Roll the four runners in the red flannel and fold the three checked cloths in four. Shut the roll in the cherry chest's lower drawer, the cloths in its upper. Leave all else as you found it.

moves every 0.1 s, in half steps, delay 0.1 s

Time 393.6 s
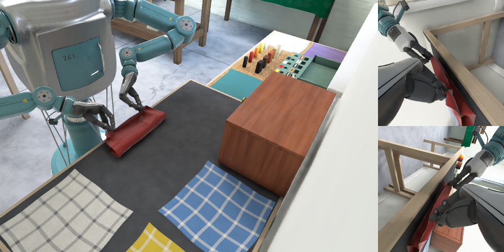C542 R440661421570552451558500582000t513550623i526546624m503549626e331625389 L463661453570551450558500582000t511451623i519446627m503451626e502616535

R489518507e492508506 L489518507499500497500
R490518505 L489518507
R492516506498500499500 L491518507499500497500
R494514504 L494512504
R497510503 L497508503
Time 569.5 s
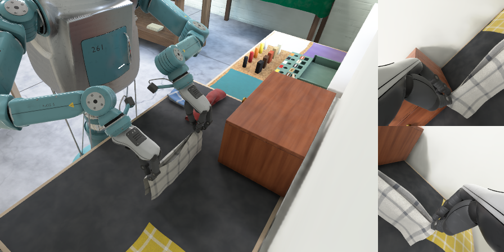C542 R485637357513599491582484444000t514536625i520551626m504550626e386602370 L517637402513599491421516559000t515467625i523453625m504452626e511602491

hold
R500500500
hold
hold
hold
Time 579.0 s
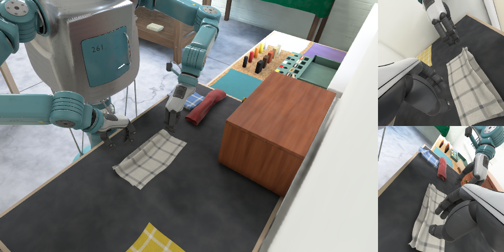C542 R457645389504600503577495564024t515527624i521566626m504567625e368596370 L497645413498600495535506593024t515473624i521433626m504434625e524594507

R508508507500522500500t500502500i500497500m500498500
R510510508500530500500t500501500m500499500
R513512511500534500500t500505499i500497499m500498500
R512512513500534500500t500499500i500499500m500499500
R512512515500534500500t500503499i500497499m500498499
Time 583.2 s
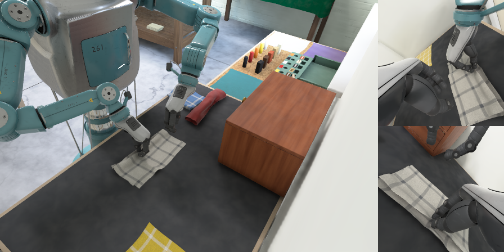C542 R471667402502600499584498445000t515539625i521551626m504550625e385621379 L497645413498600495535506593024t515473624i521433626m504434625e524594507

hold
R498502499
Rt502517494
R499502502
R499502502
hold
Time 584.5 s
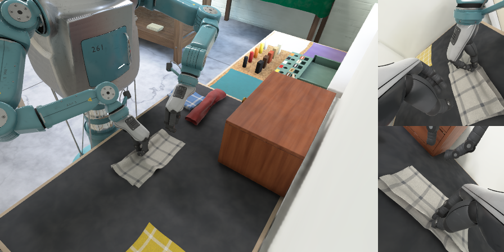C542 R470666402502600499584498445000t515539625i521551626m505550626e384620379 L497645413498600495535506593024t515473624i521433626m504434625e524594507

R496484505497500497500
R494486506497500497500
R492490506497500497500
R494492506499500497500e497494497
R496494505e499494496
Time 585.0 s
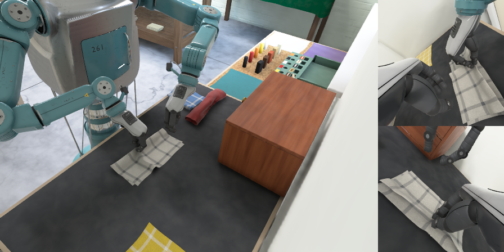C542 R468663403505600497583494445000t515539625i521551626m505550626e383620379 L497645413498600495535506593024t515473624i521433626m504434625e524594507

hold
hold
hold
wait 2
R497502501499500497500
R497504503
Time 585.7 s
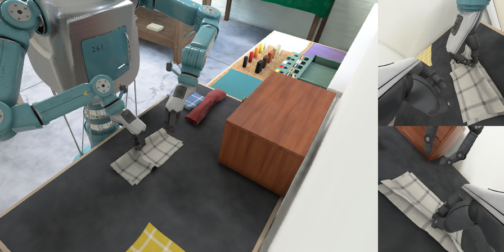C542 R468662404505600497583494445000t515539625i521551626m505550626e383619378 L497645413498600495535506593024t515473624i521433626m504434625e524594507

R494506506497500497500
R491508507498500495500
R489510507496500494500
R490512505496500494500
R492514506496500494500
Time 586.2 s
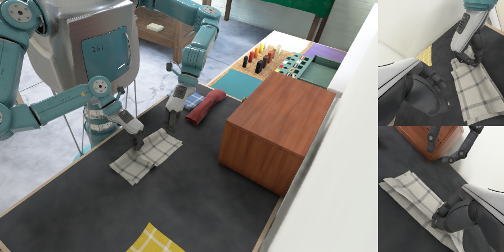C542 R466663405509599494583489445000t515539625i521551626m505550626e381621379 L497645413498600495535506593024t515473624i521433626m504434625e524594507

R492512506496500492500
R494510504
R497506503497500497500
R499504502
hold
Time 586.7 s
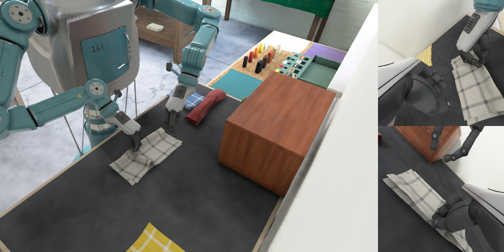C542 R465666406514599491582483446000t515539625i521551626m505550626e378622381 L497645413498600495535506593024t515473624i521433626m504434625e524594507

hold
hold
R503500497
R506500494
R509500493
R510500495
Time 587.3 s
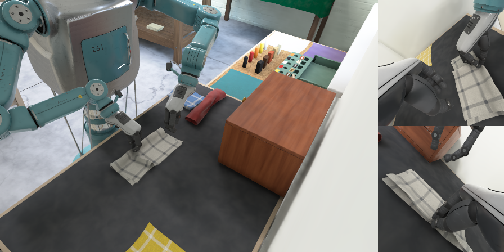C542 R465666406514599490582483446000t515539625i521551626m505550626e378623381 L497645413498600495535506593024t515473624i521433626m504434625e524594507

R508500496
hold
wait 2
Rt502514495i499491497m500497498
Rt501504497i500500499m499505499
Rt501492499i501513501m500513500
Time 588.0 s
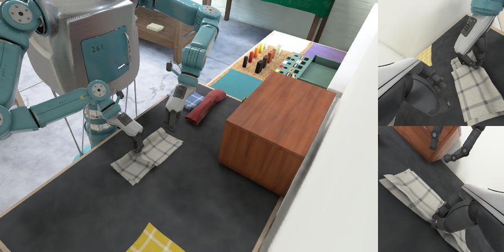C542 R467666405514599490582483446000t515539625i521551626m504550625e379623381 L497645413498600495535506593024t515473624i521433626m504434625e524594507

Rt501488499i501516500m500515500
Rt501487500i500514499m500512500
Rt500493500i500506499
Rt500498500m500502500
hold
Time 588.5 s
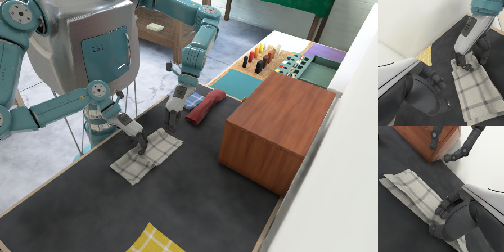C542 R467666405514599490582483446025t515527624i521567625m504567625e379623381 L497645413498600495535506593024t515473624i521433626m504434625e524594507

R500498500
Ri500499500
hold
hold
R500498500
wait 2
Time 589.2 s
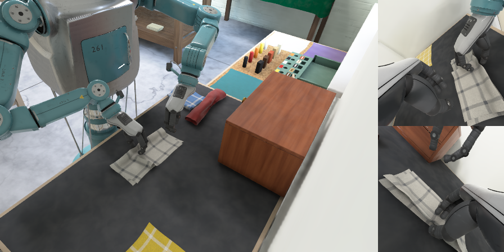C542 R467666405514599490582483446024t515527624i521566625m504567625e379622381 L497645413498600495535506593024t515473624i521433626m504434625e524594507

hold
R498490499502496501500t500494500i500507500m500506500 L500502500t500506500i500494500m500494500
R498478499501488503500t500488500i500513500m500512500 L499502497500502500500t500511500i500489500m500488500
R498470499502480505500t500488500m500511500 L496504494500504500500t500511500i500489500m500488500
R498470499502472505500t500493500 L494506494501504498500
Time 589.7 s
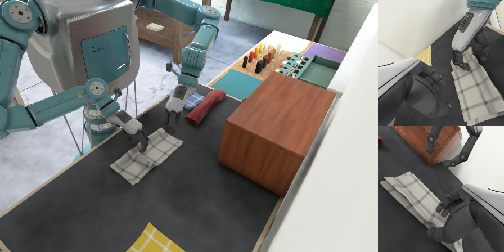C542 R466663405513599492586484451041t515519624i521575625m504575625e378621379 L497645413498600495536506593040t515480624i521425626m504426625e523594507

R500480500501468504500 L493506491501506498500t500504500
R502488501499466504500e488462481 L493506489501506498500
R502494501498464506500 L493508489501506498500
R501496498498464506500 L493508489501506498500
R500498500498464506500 L491508488501508498500
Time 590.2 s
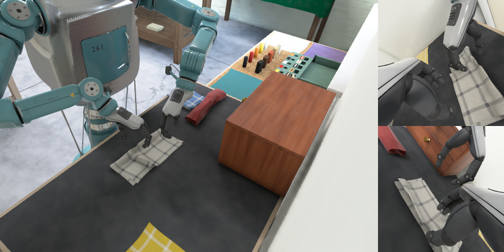C542 R467659405510599495597489479049t515514624i521579625m504579625e375611374 L495647410499600496541504591050t515486624i521421626m504421625e522595504

R500496500499466504500 L491506488501508498500
R502496501499466504500 L491508488501506498500
R503496499498464506500 L491508490501506498500
R502496501498464506500 L491508488501506496500
R502496501499466504500 L491508488501506498500
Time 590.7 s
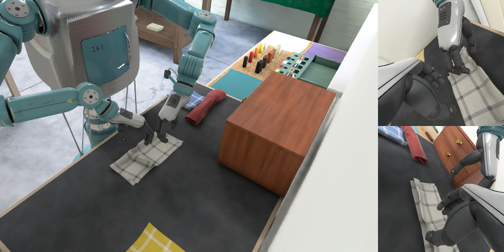C542 R467658405507600496599493512049t515514624i521579625m504579625e374605372 L493649407501600497547503588050t515486624i521421626m504421625e519596500

R502500501499466504500 L490510486501506498500
R504500501497464501500 L486514485501508498500
R505502504497464501500 L485516482501508498500
R505504504497466501500 L485518482499506497500
R504504506496466501500 L485518482499506497500
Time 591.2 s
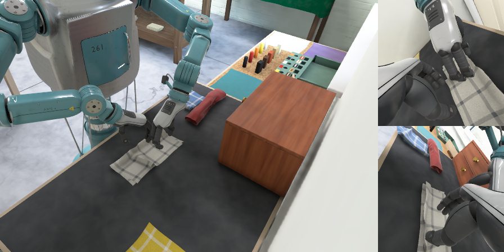C542 R468658406507600496590496543049t515514624i521579625m504579625e377600370 L490653403502600497552501585050t515486624i521421626m504421625e515598494

R503504503496464501500 L485518482500506500500
R503506503496464501500 L485516482500506500500
R503506503496464501500e522492497 L485516482501506498500
R502504505497466501500 L485516482501506498500
R503502503497468501500 L487516483499506497500
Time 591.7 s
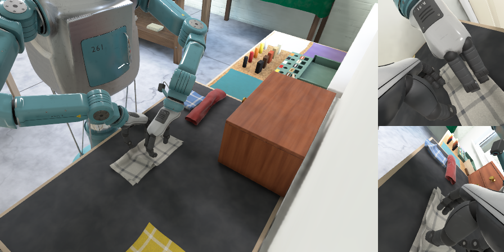C542 R468659407508600494572498570049t515514624i521579625m504579625e382599369 L486657398503600497557500582050t515486624i521421626m504421625e510600489

R503502503497474501500 L490512486
R502502501498484499500 L494508492500502500500
R502502501498492499500 L497504497
hold
hold
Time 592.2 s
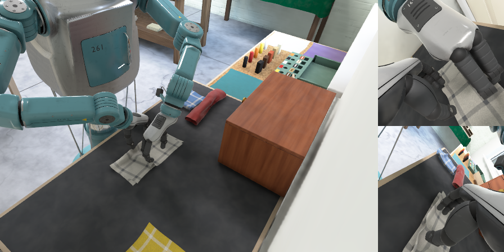C542 R469660407509599494559500581049t515514624i521579625m504579625e386599369 L484660396504600497559500580050t515486624i521421626m504421625e506602485

hold
R498504499 L500504500
R498508499 L500510500
R498516499 L499518502
R500522500 L499522502e498504499
R498526499 L499524502
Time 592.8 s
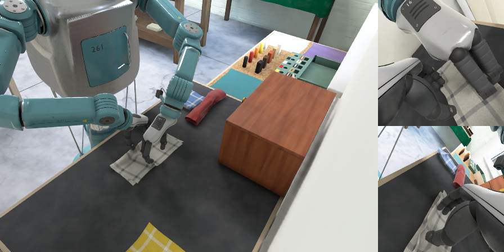C542 R469661407509599494559500580049t515514624i521579625m504579625e386600370 L483662396504600497559500580050t515486624i521421626m504421625e505603485

R498524499 L499524502
R498518499 L497520501
R499512502 L499512502
L500506500
hold
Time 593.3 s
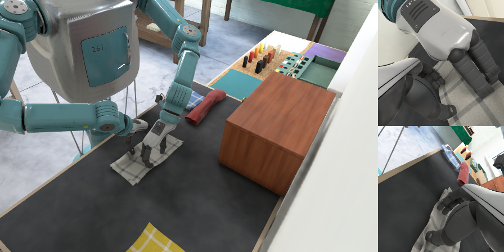C542 R468667407509599494559500581049t515514624i521579625m504579625e386602370 L483667396504600497559500580050t515486624i521421626m504421625e504605485

hold
hold
R501502498 L500502500
R501506498 L500506500
R500508500 L500508500
R500508500 L500508500
